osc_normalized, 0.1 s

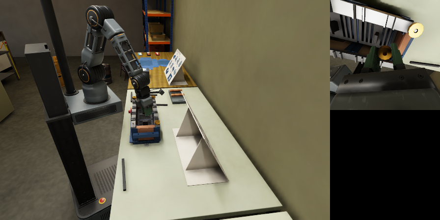R 252 -295 174, 15 1 -99, -2 -100 -2, 29. Base. Camera -131 -1046 682, 48 71 -51, 84 -55 2

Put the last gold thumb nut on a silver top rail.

[0.000, 0.000, 0.000, 0.000, 0.000, 0.000, 1.00, 0.030, 0.000, -0.032]
